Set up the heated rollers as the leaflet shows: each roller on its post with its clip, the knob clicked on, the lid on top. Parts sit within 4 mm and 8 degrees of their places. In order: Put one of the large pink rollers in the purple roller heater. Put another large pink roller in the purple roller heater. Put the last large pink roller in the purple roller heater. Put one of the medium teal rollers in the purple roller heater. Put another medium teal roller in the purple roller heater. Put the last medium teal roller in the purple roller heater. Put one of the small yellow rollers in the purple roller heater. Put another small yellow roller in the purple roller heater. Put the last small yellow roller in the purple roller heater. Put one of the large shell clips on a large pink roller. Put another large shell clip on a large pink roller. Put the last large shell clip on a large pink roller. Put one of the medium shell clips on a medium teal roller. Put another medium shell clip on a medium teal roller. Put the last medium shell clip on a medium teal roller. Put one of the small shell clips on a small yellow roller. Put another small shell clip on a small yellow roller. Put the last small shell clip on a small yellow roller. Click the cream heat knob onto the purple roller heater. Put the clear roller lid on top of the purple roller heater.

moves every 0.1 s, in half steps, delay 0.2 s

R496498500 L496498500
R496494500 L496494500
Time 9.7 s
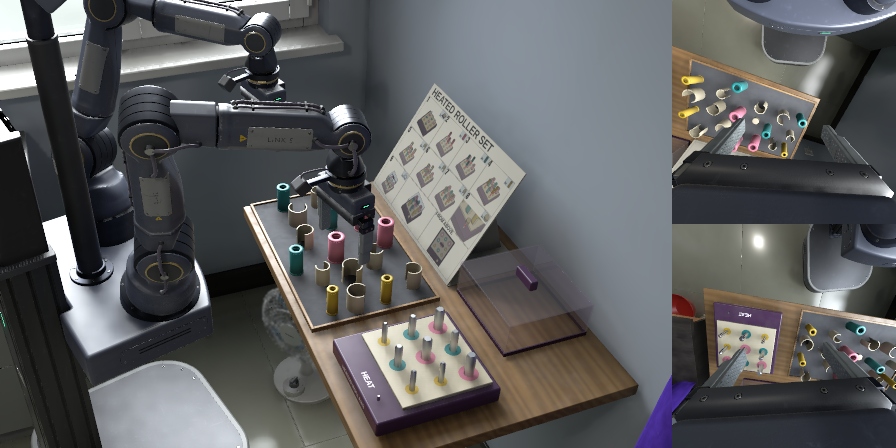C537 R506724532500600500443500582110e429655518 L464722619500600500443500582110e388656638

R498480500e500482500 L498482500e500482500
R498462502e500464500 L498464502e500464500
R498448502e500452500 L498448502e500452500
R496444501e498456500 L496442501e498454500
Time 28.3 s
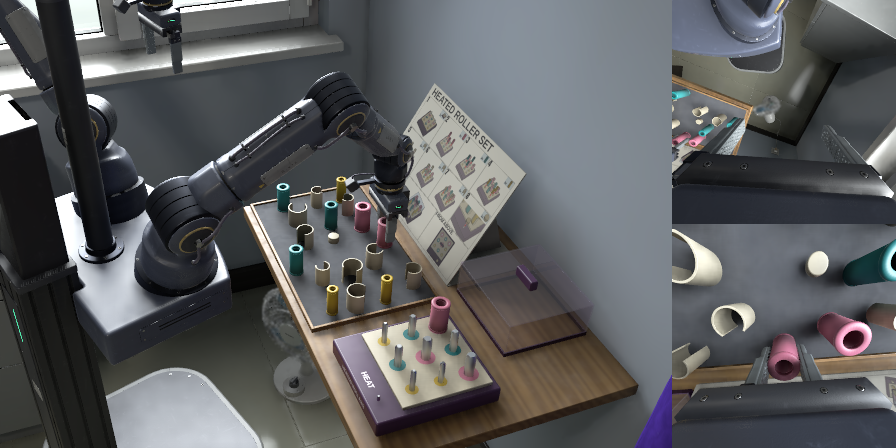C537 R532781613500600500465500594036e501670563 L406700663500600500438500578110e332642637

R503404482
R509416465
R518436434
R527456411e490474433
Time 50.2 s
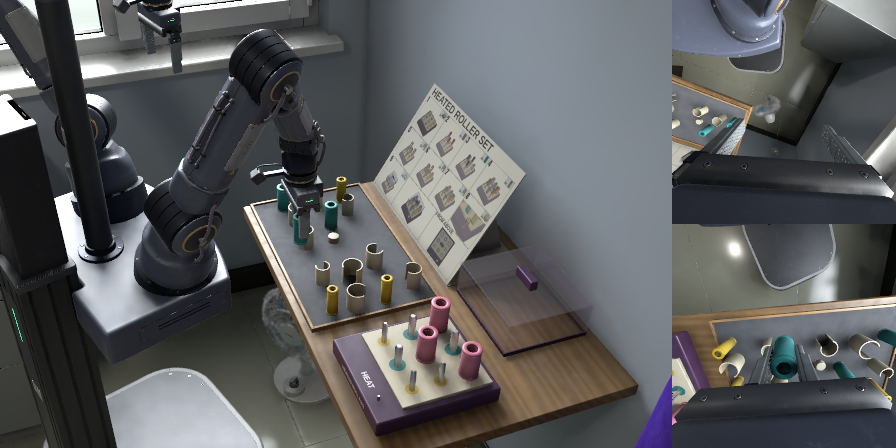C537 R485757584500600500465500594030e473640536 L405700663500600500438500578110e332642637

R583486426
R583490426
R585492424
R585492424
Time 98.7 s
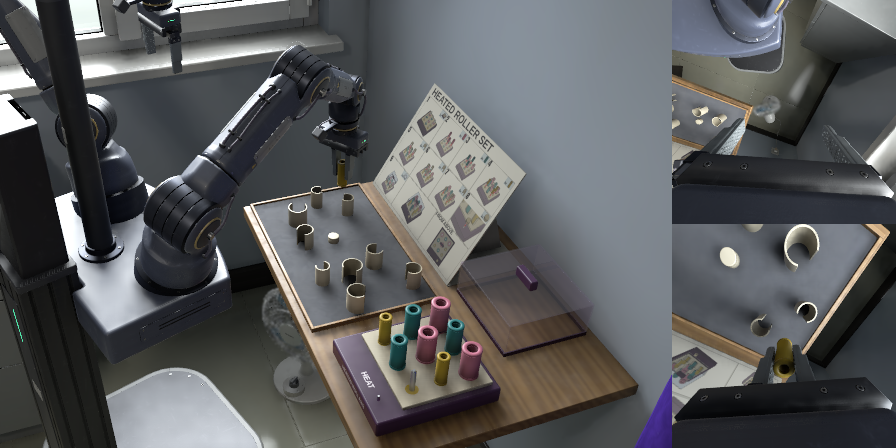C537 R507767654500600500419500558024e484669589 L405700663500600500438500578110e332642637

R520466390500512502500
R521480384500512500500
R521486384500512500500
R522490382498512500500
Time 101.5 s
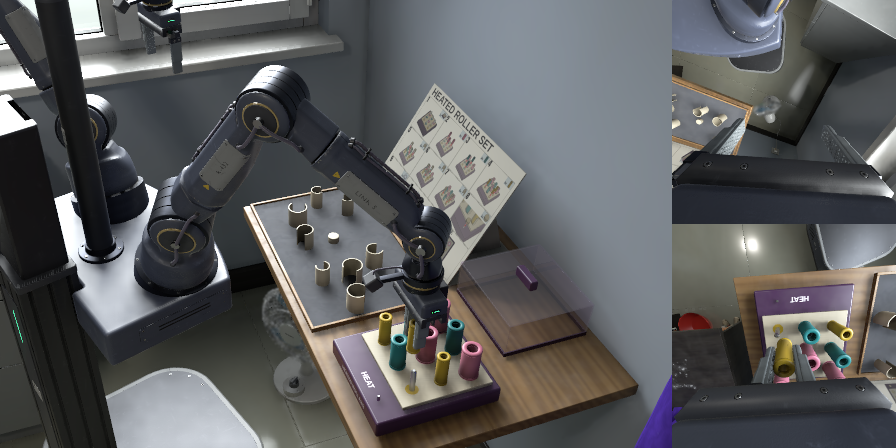C537 R537751497499600500464500593024e478646516 L406700663500600500438500578110e332642637

hold
hold
hold
hold
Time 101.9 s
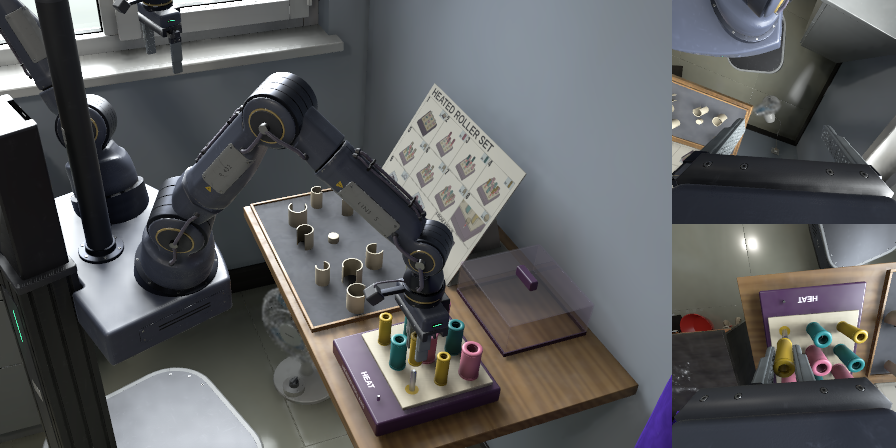C537 R538754495500600500465500594024e479647515 L406700663500600500438500578110e332642637

hold
R498498502
hold
R498498502
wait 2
R498516500
R498534500
R498544500
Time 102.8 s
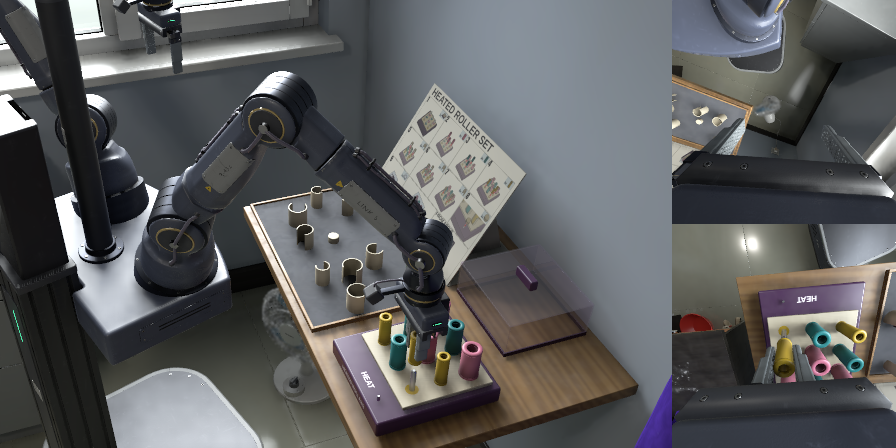C537 R538754495500600500465500594024e479647516 L406700663500600500438500578110e332642637

R498546500
R498554500
R498558500
R498546500
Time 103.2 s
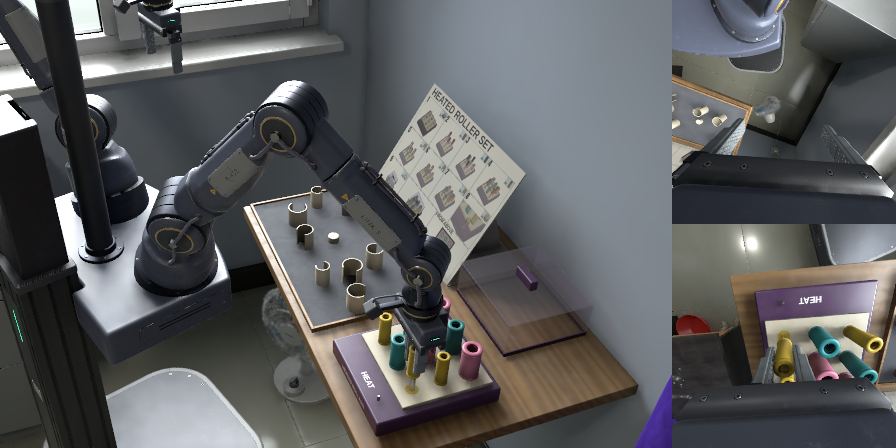C537 R538764495500600501465500594024e484651515 L406700663500600500438500578110e332642637

R498526502500500498513
R498510502
hold
hold
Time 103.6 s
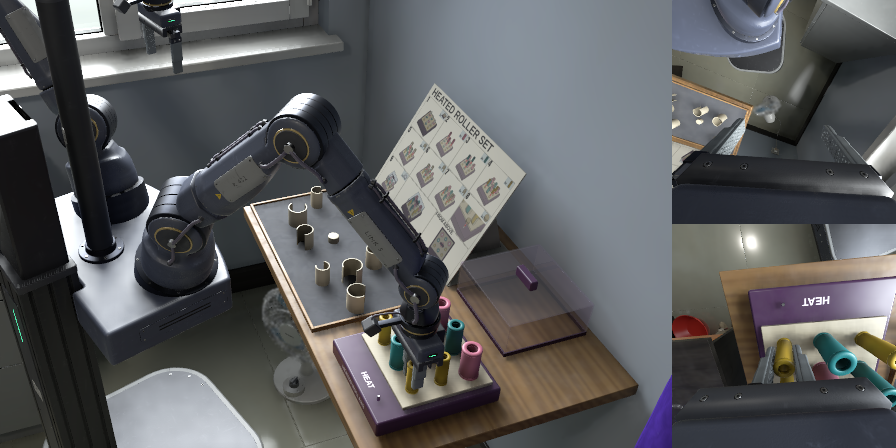C537 R538772495501600501465500594024e488655514 L406700663500600500438500578110e332642637

hold
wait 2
R498472500
R498446500
R497428504500498500500
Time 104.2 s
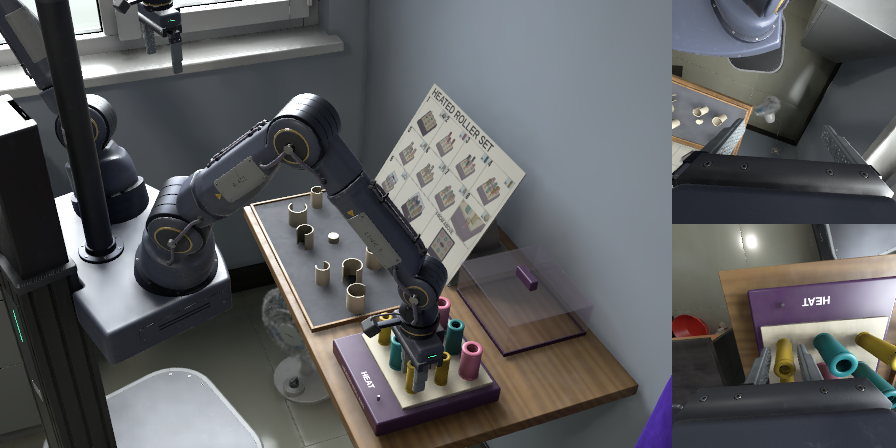C537 R538772495501600501465500594037e488655514 L406700663500600500438500578110e332642637

R494430511500490500503
R488442532500464500500
R479460557500438500506
R472480576500418502500
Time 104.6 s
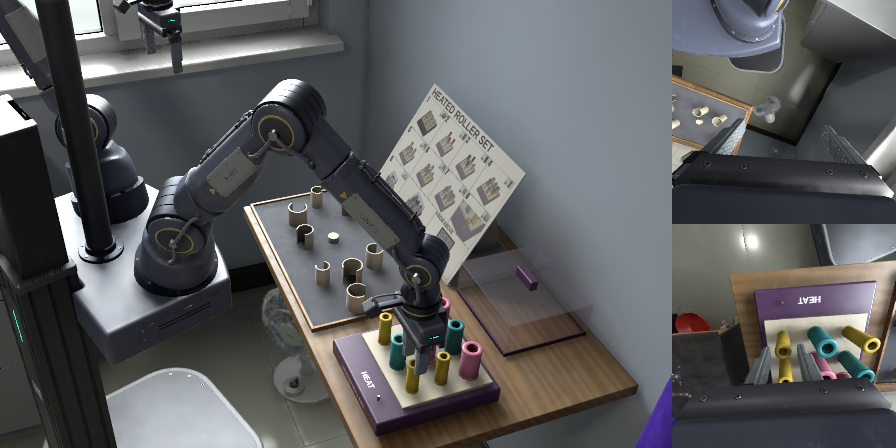C537 R537760496501600501462500593037e482649515 L406700663500600500438500578110e332642637

R468494584498408500503
R467502590500402500500
R468504588500404500503
R468504588500404500500
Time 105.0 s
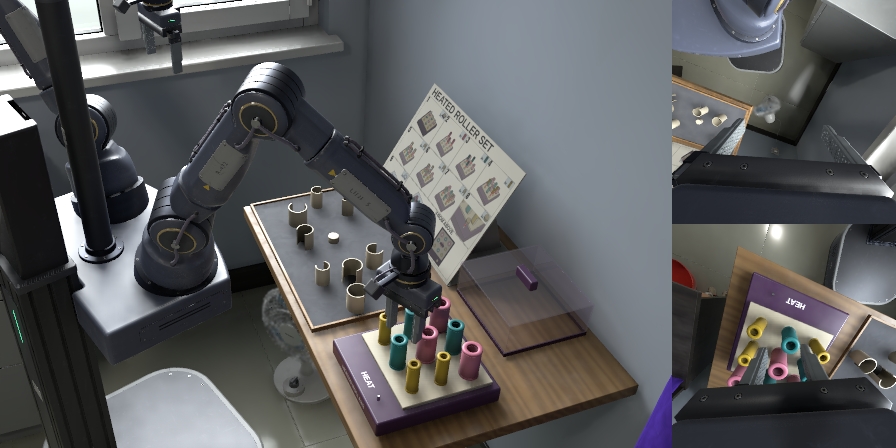C537 R532755510500600500420500560046e474644517 L406700663500600500438500578110e332642637

R466506587500404500503
R466506587500406500500
R468508588500406500503
R467512590500404500500
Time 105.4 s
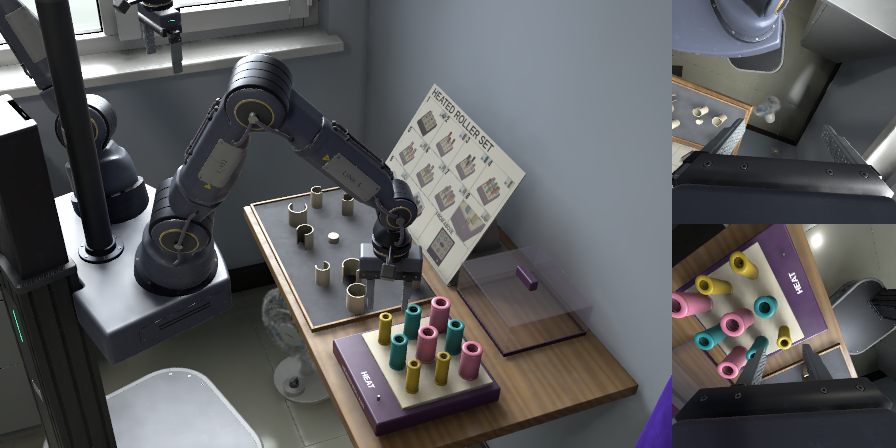C537 R526756528500600500400500495052e472642518 L406700663500600500438500578110e332642637

R468520588500406502503
R468532586500406502500
R471542578500414500500
R476552563502432500500
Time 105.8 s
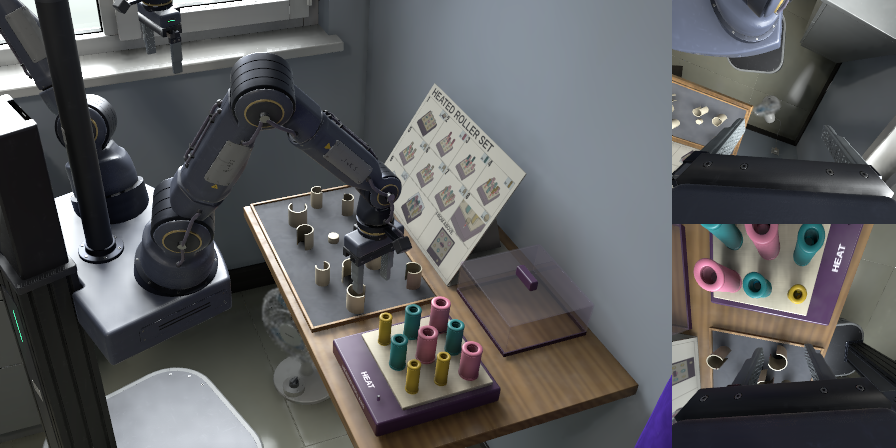C537 R519759546500600500425500433058e474642521 L406700663500600500438500578110e332642637

R482556541502454500500
R490546521502476500500
R495528507
R498510502e511508498
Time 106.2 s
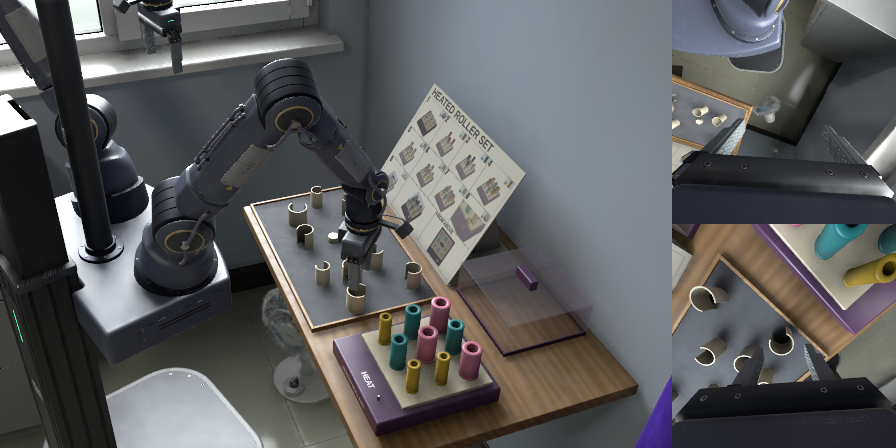C537 R515769559499600500466499406058e483647525 L406700663500600500438500578110e332642637

R498502500500500498500
hold
hold
hold
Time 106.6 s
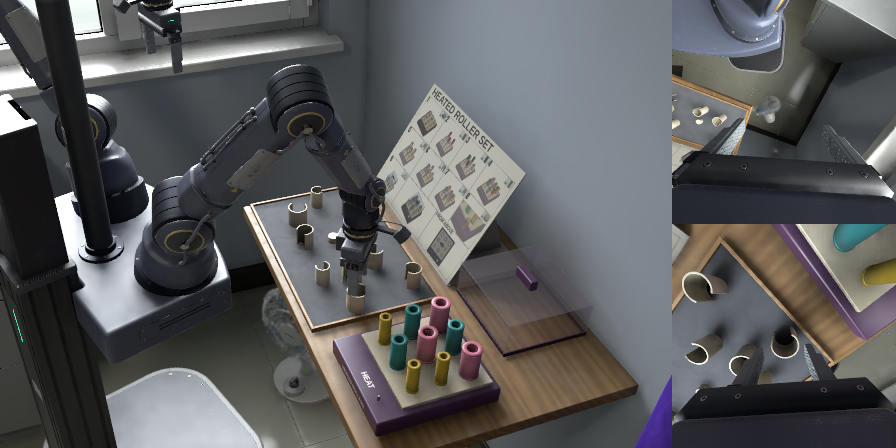C537 R514773561500600500470500405058e487650526 L406700663500600500438500578110e332642637

hold
R498500498
R499500496
hold
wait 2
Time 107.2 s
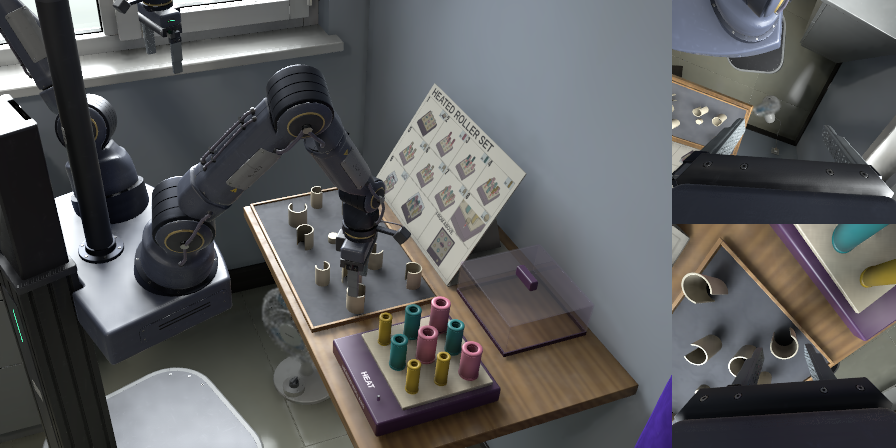C537 R514773560500600500470500405058e486650526 L406700663500600500438500578110e332642637

R500520500
R500540500
R498554500
R498550500
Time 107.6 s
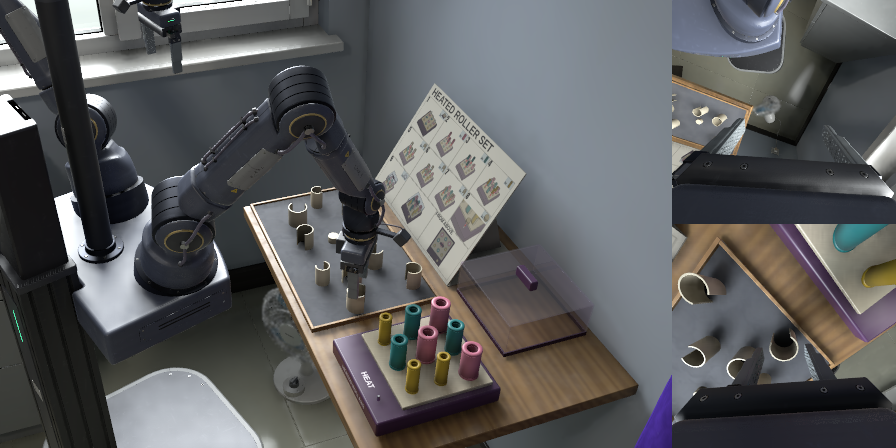C537 R514776560500600500470500405058e487650526 L405700663500600500438500578110e332642637

R498534500
R498518500500500500478
R498506500
R498502498
